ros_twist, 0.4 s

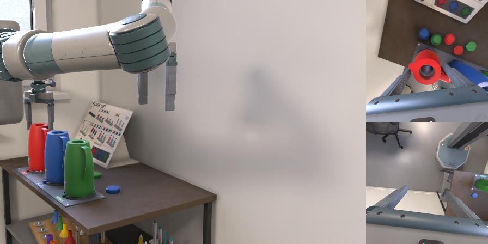R 398 -389 446, 0 0 -100, 0 100 0, 128. L 380 578 205, 0 0 -100, 53 -85 0, 110. Base. Camera -243 -1421 626, 57 80 -19, 82 -58 2

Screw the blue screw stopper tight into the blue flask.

right_twist: {linear: {x: -0.001, y: 0.000, z: 0.000}, angular: {x: 0.00, y: 0.00, z: 0.00}}
right_gripper: {position: 0.128}
left_twist: {linear: {x: 0.030, y: 0.017, z: 0.104}, angular: {x: 0.00, y: 0.00, z: 0.15}}
left_gripper: {position: 0.110}
cmd_vel: {linear: {x: 0.000, y: 0.000}, angular: {z: 0.000}}
